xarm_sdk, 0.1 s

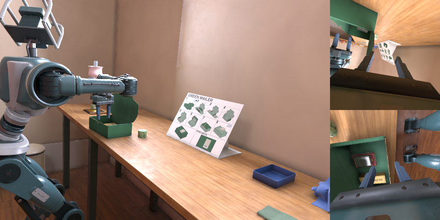R 386 -9 891, 2 -2 -100, -99 -11 -2, 54. L 562 260 947, 24 -87 -42, 96 27 -1, 60. Base. Camera -254 -1270 1226, 64 74 -19, 76 -64 8
right.set_servo_cartesian([385.8, -8.5, 891.5, -179.0, -1.1, -83.9])
right.set_gripper_position(414)
left.set_servo_cartesian([562.0, 259.6, 946.9, -178.8, 65.1, 106.7])
left.set_gripper_position(464)
base.move(0.0, 0.0, 0.0)

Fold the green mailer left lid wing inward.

right.set_servo_cartesian([380.9, -8.2, 877.5, -180.0, -0.1, -88.9])
left.set_servo_cartesian([586.9, 228.7, 941.0, -179.4, 64.9, 106.0])
base.move(0.0, -0.1, 0.0)
